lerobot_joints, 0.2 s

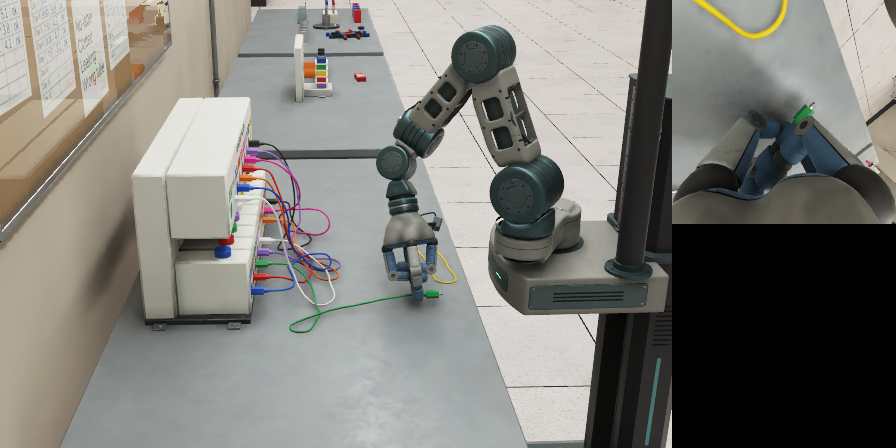R joints -59 94 15 137 -25 47 -108, 347 133 18, -13 44 -89, 5 90 44, 0, tips 0 5 148, -23 0 93, 0 20 156, 16 0 122. Torso joints 575. Base. Camera 564 1698 789, -3 -93 -37, -100 4 -1
{"j1.pos": -59.1, "j2.pos": 94.1, "j3.pos": 14.9, "j4.pos": 137.4, "j5.pos": -25.2, "j6.pos": 46.8, "j7.pos": -108.0, "grip.pos": 0, "thumb_x.pos": 0.0, "thumb_y.pos": 4.8, "thumb_z.pos": 148.0, "index_x.pos": -23.2, "index_y.pos": 0.0, "index_z.pos": 93.4, "middle_x.pos": 0.0, "middle_y.pos": 19.8, "middle_z.pos": 155.9, "ring_x.pos": 16.2, "ring_y.pos": 0.0, "ring_z.pos": 121.6, "t1.pos": 575.0, "forward.pos": 0.0, "left.pos": 0.0, "turn_left.pos": 0.0}

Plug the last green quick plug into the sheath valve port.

{"j1.pos": -66.7, "j2.pos": 96.4, "j3.pos": 11.1, "j4.pos": 134.3, "j5.pos": -23.0, "j6.pos": 48.3, "j7.pos": -98.5, "grip.pos": 0, "thumb_x.pos": 0.0, "thumb_y.pos": 6.1, "thumb_z.pos": 148.1, "index_x.pos": -23.9, "index_y.pos": 0.0, "index_z.pos": 97.9, "middle_x.pos": 0.0, "middle_y.pos": 6.1, "middle_z.pos": 148.6, "ring_x.pos": 23.2, "ring_y.pos": 0.0, "ring_z.pos": 108.5, "t1.pos": 575.3, "forward.pos": 0.2, "left.pos": 0.0, "turn_left.pos": 0.0}
